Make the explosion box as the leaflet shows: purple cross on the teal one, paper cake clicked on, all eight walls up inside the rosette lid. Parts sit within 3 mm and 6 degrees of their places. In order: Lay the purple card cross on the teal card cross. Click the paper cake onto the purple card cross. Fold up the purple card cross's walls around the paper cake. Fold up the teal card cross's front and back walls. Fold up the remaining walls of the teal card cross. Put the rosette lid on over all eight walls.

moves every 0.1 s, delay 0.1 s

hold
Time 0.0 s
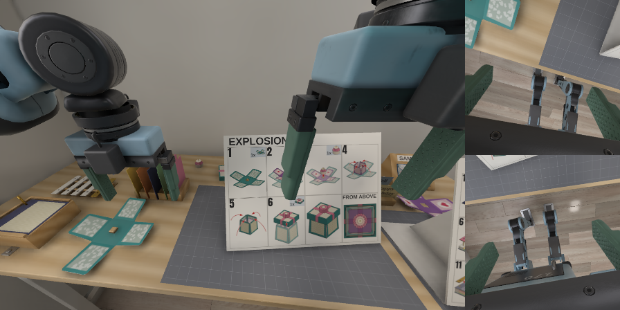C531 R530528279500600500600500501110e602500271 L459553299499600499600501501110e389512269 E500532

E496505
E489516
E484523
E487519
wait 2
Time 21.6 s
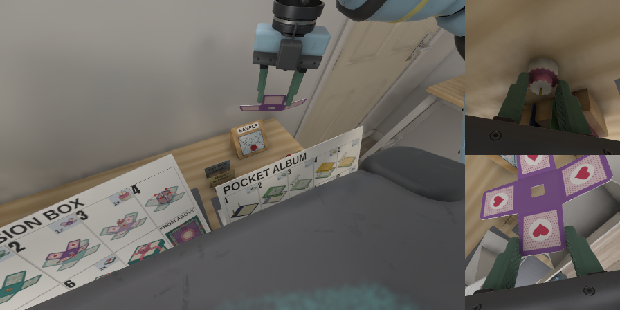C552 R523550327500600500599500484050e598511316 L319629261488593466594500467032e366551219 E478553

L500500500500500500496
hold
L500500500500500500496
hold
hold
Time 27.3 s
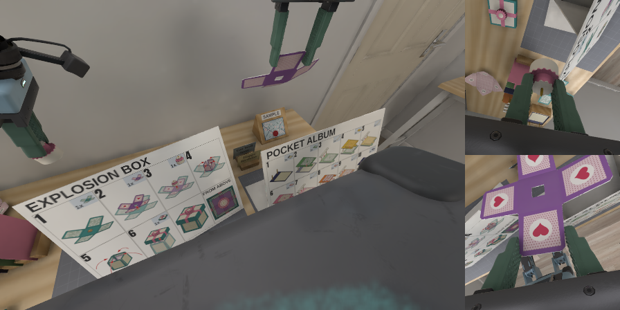C552 R526530326500600500600500509050e598505315 L416551292469593481552500415023e388499241 E478553

B485534505
B485535505
B485536506
B484537506
B484537505
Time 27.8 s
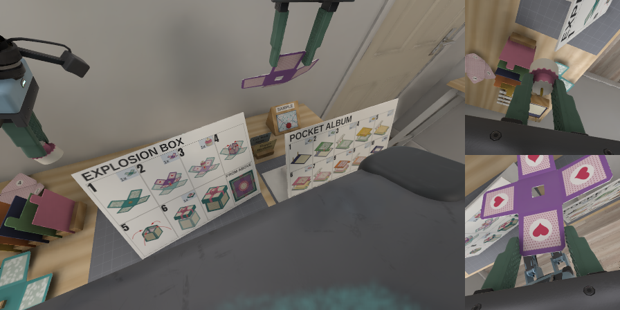C552 R526530326500600500600500509050e598505316 L416551292469593482552500415023e388499241 E478553

B484538505
B483539506
B483539506
B483539506
B483540506
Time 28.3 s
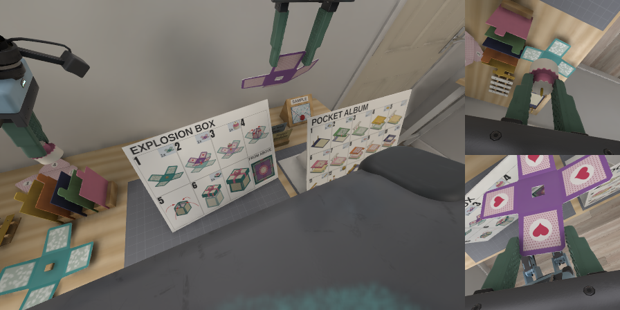C552 R526530326500600500600500509050e598505316 L416551292470593482552500415023e388499242 E478553

B483540506
B483539506
B483539506
B483539506
B483539506
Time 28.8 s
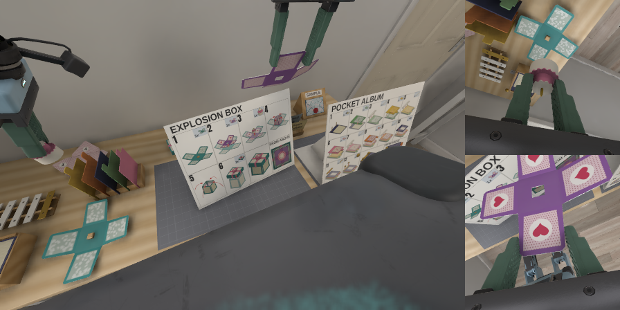C552 R526530326500600500600500509050e598505316 L416551292469593482552500415023e388499241 E478553

B484538505
B484537505
B484536505
B485535506
B485534505
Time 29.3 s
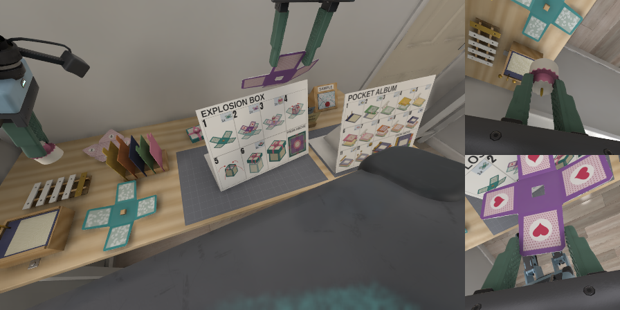C552 R526530326500600500600500509050e598505316 L416551292470593482552500415023e388499241 E478553

B486533505
B486532505
B487531505
B488529504
B488527504
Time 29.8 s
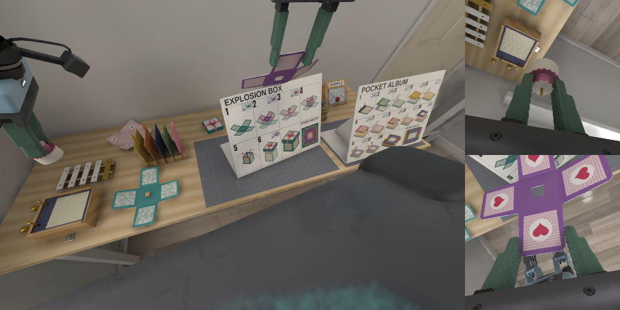C552 R526530326500600500600500509050e598505316 L416551292470593482552500415023e388499241 E478553

B489525504
B490524504
B491522503
B491520503
B492518503
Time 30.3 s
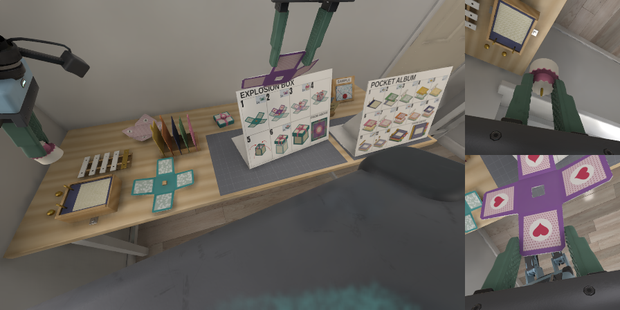C552 R526530326500600500600500509050e597505315 L416551292470593482552500415023e387499241 E478553

B493516502
B494514502
B495512502
B496510501
B497508501
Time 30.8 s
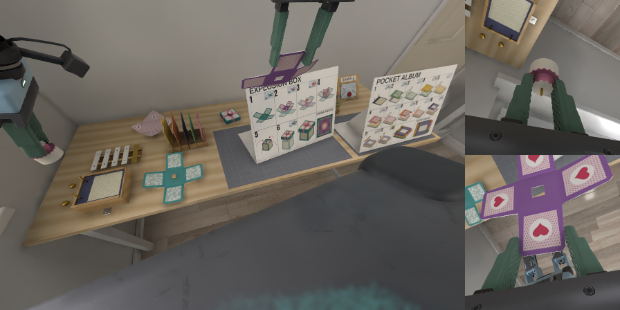C552 R526530326500600500600500509050e597505315 L416551292470593482552500415023e387499240 E478553

B498505501
B499503501
hold
hold
hold
hold
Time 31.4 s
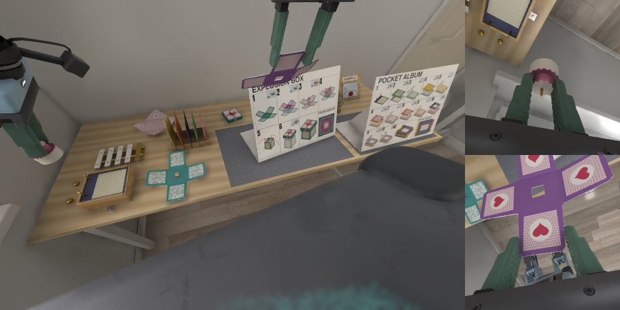C552 R526530326500600500600500509050e596505314 L416551292470593482552500415023e386499239 E478553

hold
R497507500501500500500
R493515500503500500500
R488527500506499501500
R483537499508499502500
R481543499509499501500e495508506
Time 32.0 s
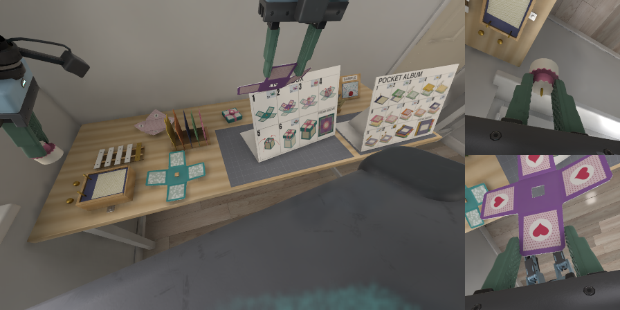C552 R523536326499600505599500510050e596507316 L416551292469593482552500415023e386499240 E478553

R480544499510499501500
R480543499510499502500
R481544499510499502500
R482544499509499501500
R482543499509499501500
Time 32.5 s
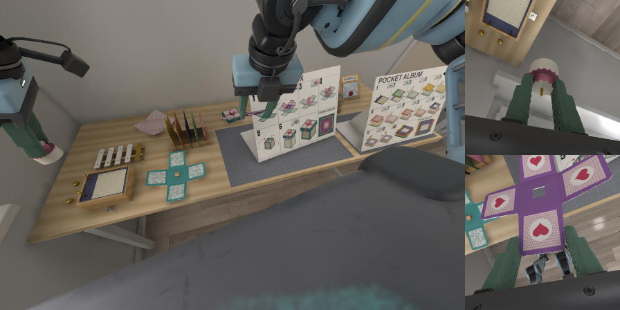C552 R512561326496597523599501512050e591513320 L416551292469593482552500415023e386499240 E478553

R484543500509499501500e482512509
R487544501508499501500e482513509
R489543503507499501500
R491544503506499501500
R493542504506499501500
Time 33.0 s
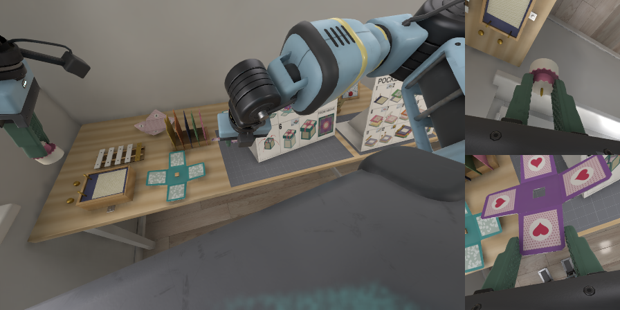C552 R504585326494592538599500514050e581521326 L416551292469593481552500415023e386499240 E478553

R496543505505499501500
R496543506505500501500
R496543505505500500500
R497541504505499500500e486523503
R497537503504499501500e489520502
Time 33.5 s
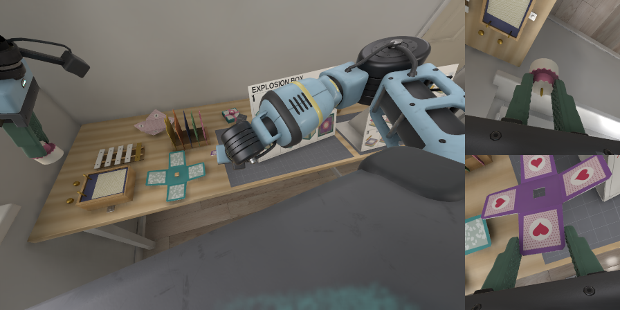C552 R501609328493588547599500515050e573536329 L416551292469593482552500415023e386499240 E478553

R498528501
R500520500501500500500
R501515499
R501515498
R500514498
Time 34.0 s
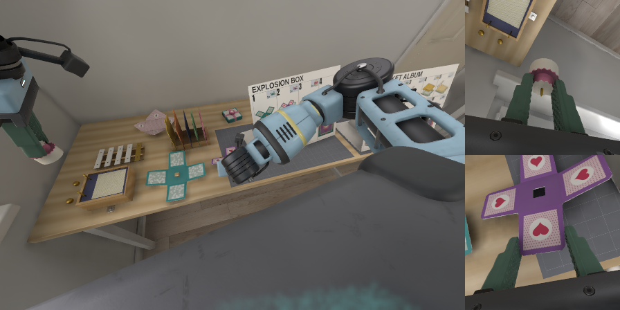C552 R500624329492586551599500516050e569544330 L416551292469593482552500415023e386499239 E478553

R500514497
R500512498
R500511498
R500507499
R500504499
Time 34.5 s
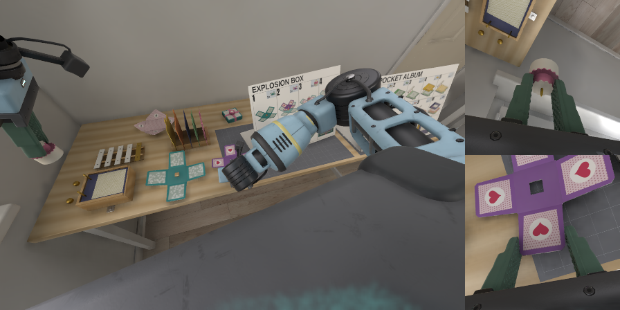C552 R500631328492586551599500516050e568549330 L416551292469593482552500415023e386499240 E478553

R500502500
hold
hold
R500500500500500500513
hold
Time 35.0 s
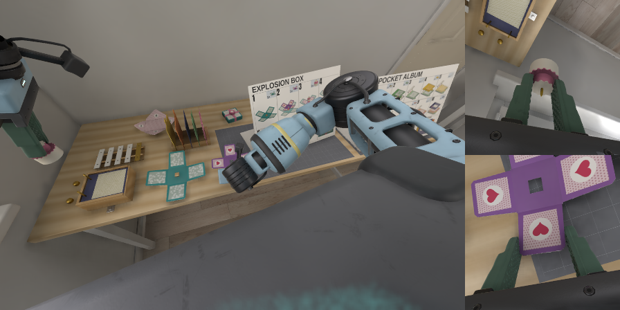C552 R500632328492586551599500516050e567550330 L416551292469593482552500415023e386499240 E478553

hold
hold
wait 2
R500500500498500500500
R501499500492501499500
R501498500485501498500
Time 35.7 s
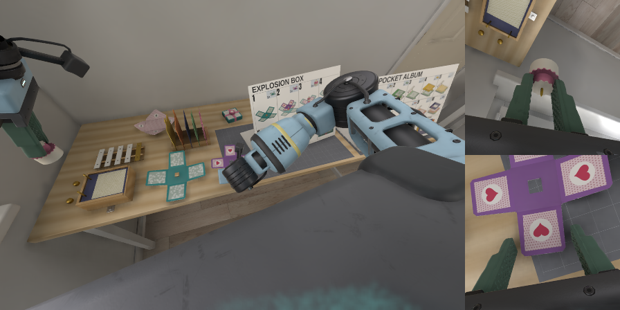C552 R500632327492586550599500516063e568550330 L416551292469593482552500415023e386499240 E478553

R500497500482501498500
R500496500483501498500
R500497499483501498500
R500497499483501498500
R500496500485501498500
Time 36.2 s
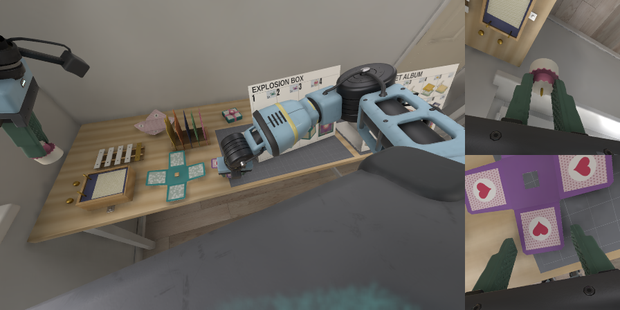C552 R501631327497598521599500514063e572546330 L416551292469593482552500415023e386499240 E478553

R500496500487501498500
R500497500491501499500
R500499499494500499500
hold
hold
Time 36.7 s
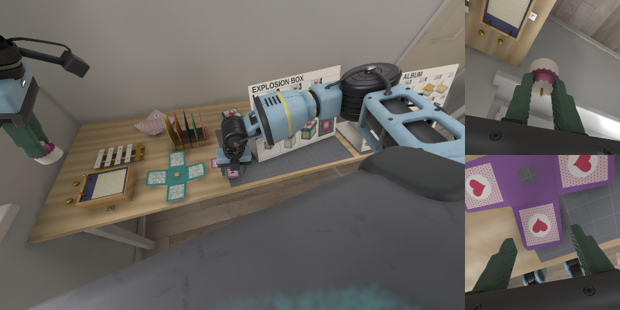C552 R501629327500600500599500512063e573545329 L416551292469593482552500415023e386499240 E478553

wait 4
R500501500
hold
hold
hold
R500501500
R500503500500501500500
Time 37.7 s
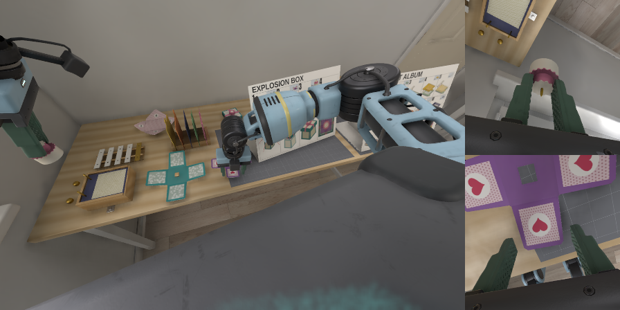C552 R501629327500600500599500513063e573546329 L416551292469593482552500415023e386499240 E478553

R500507501e498500500
R500508501
R500506501
R500505500500501500500
hold
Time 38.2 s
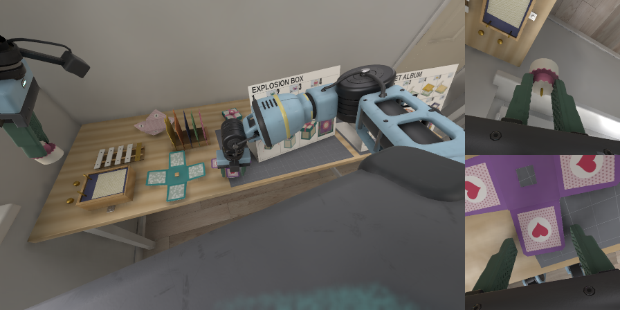C552 R501633328500600500599500512063e572547330 L416551292469593482552500415023e386499240 E478553

hold
R500500501500500500496
hold
R500500500500500500496
hold
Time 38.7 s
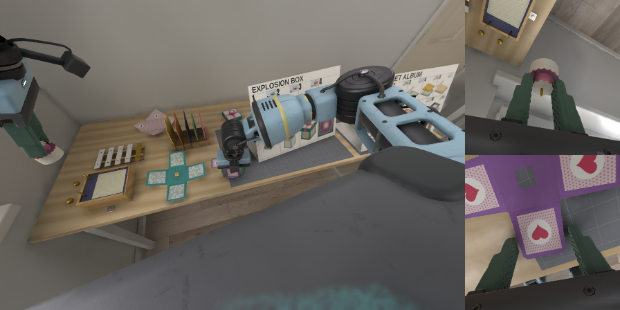C552 R501633328500600500599500511059e571547330 L416551292469593482552500415023e386499240 E478553

R500500500500500500496
hold
R500500500500500500496
hold
hold
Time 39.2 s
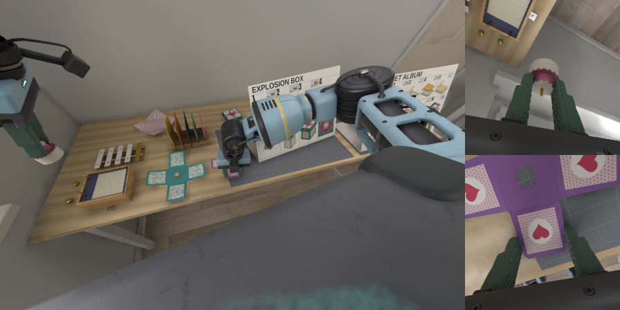C552 R501633328500600500599500511051e571547330 L416551292469593482552500415023e386499240 E478553

R500499500500500498500
R500499500501500496500
R499498500501500492500
R499497499501500489500
R498497500501500487500
R499497500501500486500
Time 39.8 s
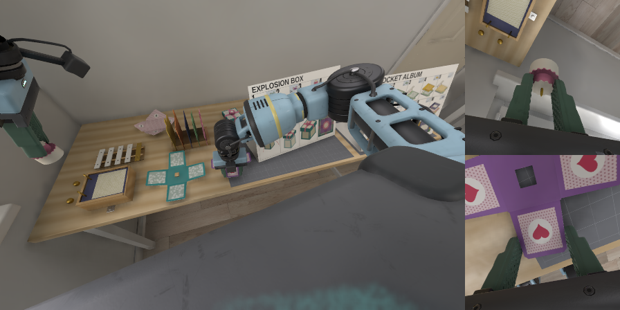C552 R500632328511599501599489511050e565546330 L416551292469593482552500415023e386499240 E478553

R499496500502499486500
R498497499502499487500
R498497499501500487500
R498497500501500487500
R499498500501500490500
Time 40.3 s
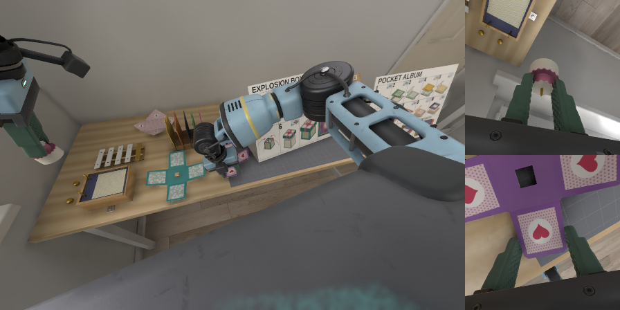C552 R500630328536593504593464510050e549545329 L416551292469593482552500415023e386499240 E478553

R500498500501500495500
R501490500500500503500
R499480499499500510500
R485481495498499513500
R469487490498498513500
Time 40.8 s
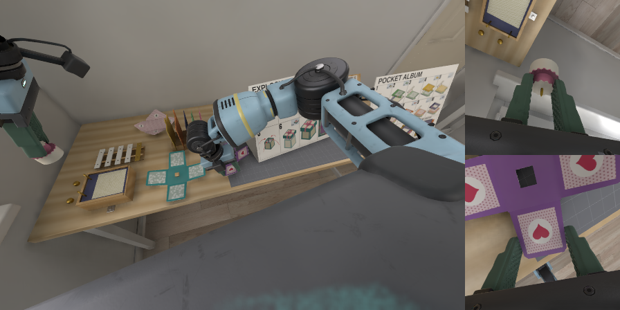C552 R499625327538592505592461510050e548543329 L416551292470593482552500415023e386499240 E478553

R456491486498497512500e485498498
R450494484498497512500e478500496
R449497484498497512500e475505494
R450500484498497511500e473508492
R451506484498497509500e470511490
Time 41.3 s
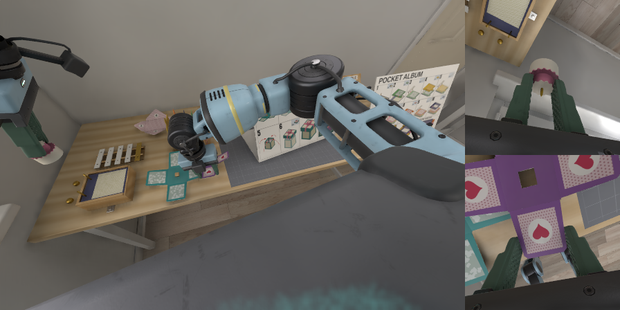C552 R476621320516599502597484516050e541542327 L416551292469593482552500415023e387499240 E478553

R451510484499497508500
R457511487500498507500
R465510489500499506500
R476507492
R486505495500499502500
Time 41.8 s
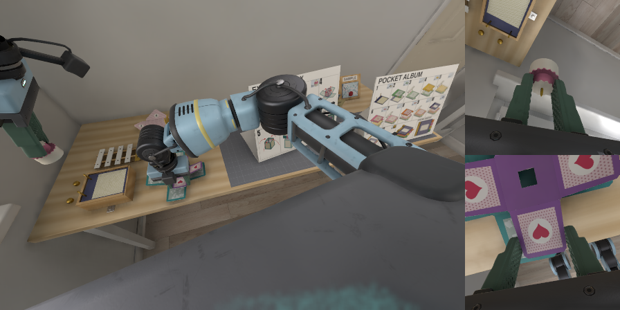C552 R452625312502600500598498521050e525549321 L416551292469593482552500415023e387499240 E478553

R493502498
hold
hold
hold
R501500503500501500500
R501500505
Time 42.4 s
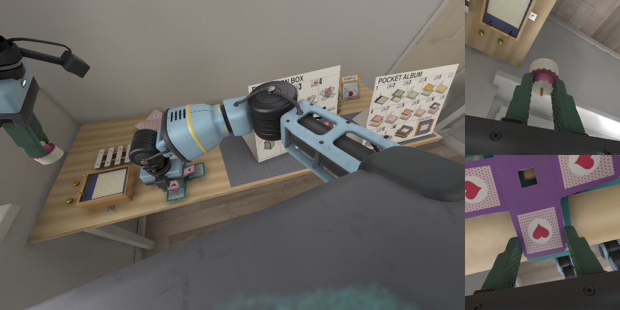C552 R448626310500600500598500522050e522550319 L416551292469593482552500415023e386499240 E478553

R500501504500501500500
R500503503500501500500
R500505501500501500500
R500505500
R500504499
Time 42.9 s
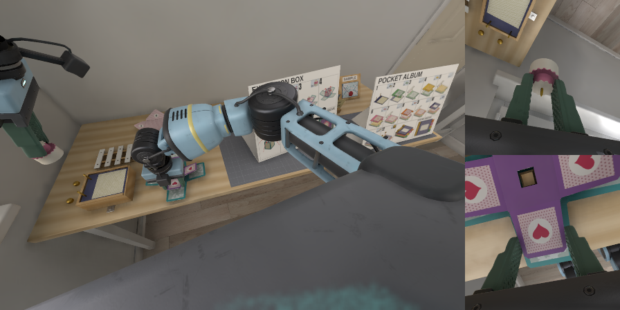C552 R448628312500600500598500520050e522551319 L416551292469593482552500415023e386499240 E478553

R501503498
R501503499
R500502500
hold
hold
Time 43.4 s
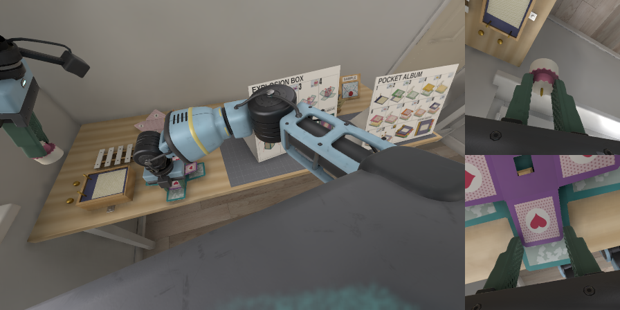C552 R448629311500600500598500519047e522552319 L416551292469593482552500415023e386499240 E478553

R500500500500500500514
hold
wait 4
R500499500
R500500501
R500502503
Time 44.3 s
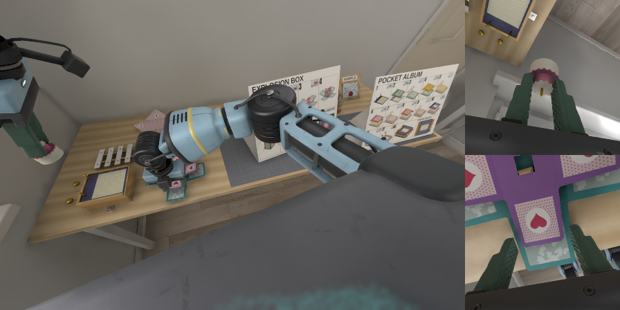C552 R448629311500600500598500519061e522552319 L416551292469593482552500415023e386499240 E478553

R499504505
R498505506
R499505505
R500504504
R500502502
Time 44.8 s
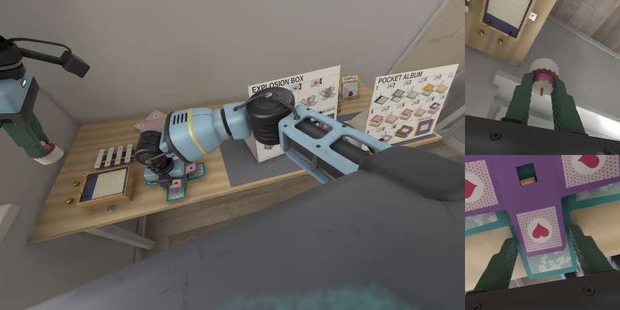C552 R448631314500600500598500520061e521553318 L416551292469593482552500415023e386499240 E478553

hold
R500500500500500500496
hold
R500500500500500500496
hold
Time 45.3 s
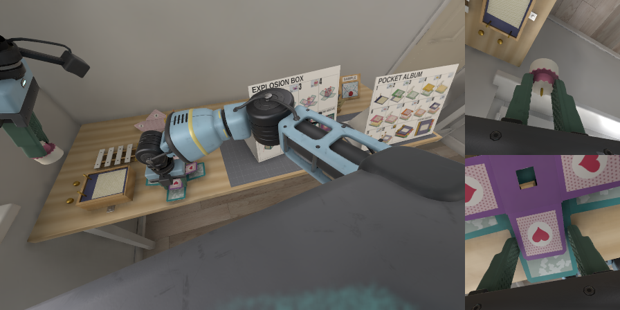C552 R448632314500600500598500519057e521553318 L416551292469593482552500415023e386499240 E478553

R500500500500500500496
hold
R500500500500500500496
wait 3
R500500496499499500500
R501500493498498500500
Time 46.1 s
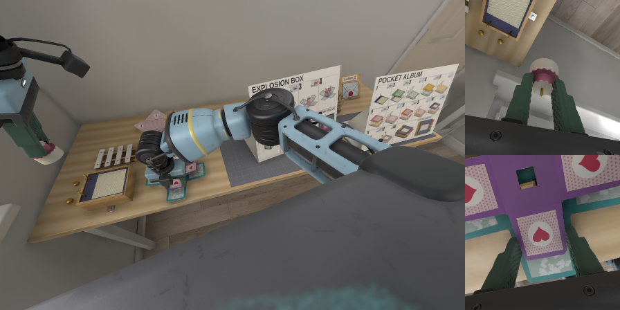C552 R448632314500600500598500520051e521553318 L416551292469593482552500415023e386499240 E478553

R501501493498499500500
R501501494498500500500
R500501497498500500500
hold
R500500500
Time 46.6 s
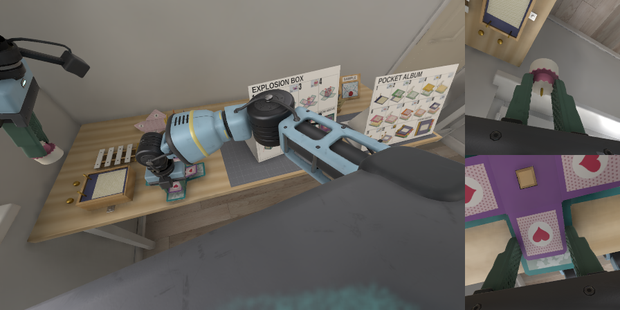C552 R448632311500600496598501521051e522554318 L416551292469593482552500415023e386499240 E478553

hold
hold
R500500500498500499500
R500501500495500499500
R500501500493500499500
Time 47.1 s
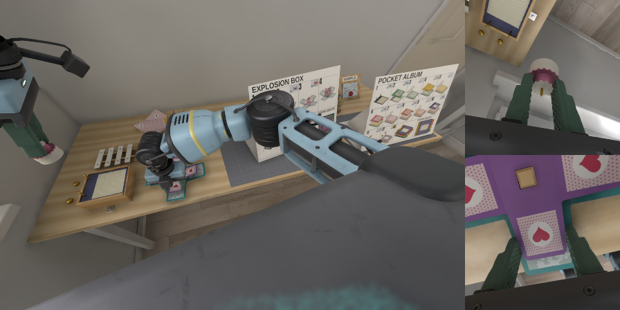C552 R448632311501600494598500521051e521555318 L416551292469593482552500415023e386499240 E478553

R500501501492500498500
R500500500492500498500
R500500500492500498500
R500500500492500499500
R500500500492500499500
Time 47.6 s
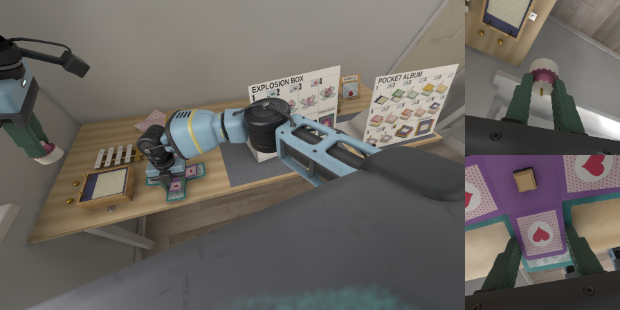C552 R448632311505598479598500521051e520558316 L416551292469593482552500415023e386499240 E478553

R500500500495500499500
R500499500497500499500
hold
hold
hold
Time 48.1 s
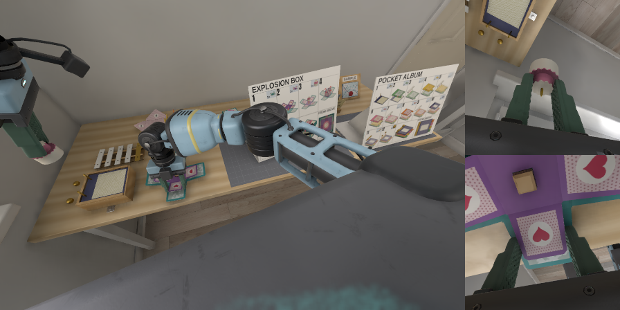C552 R448632311506596472598500521051e519560315 L416551292469593482552500415023e386499240 E478553

R500500500500500500513
hold
hold
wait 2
R500498500
R500488500
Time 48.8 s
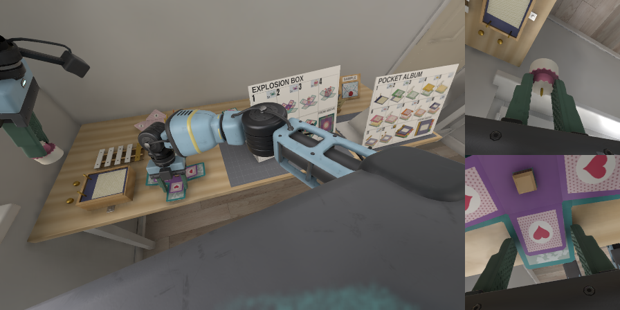C552 R448632311506596472598500521064e519560315 L416551292469593482552500415023e386499240 E478553

R500474501
R504465501501503499500
R510463502502507498500
R515462503503512497500 L502503502
R520463504504515497500 L505509505500501500500
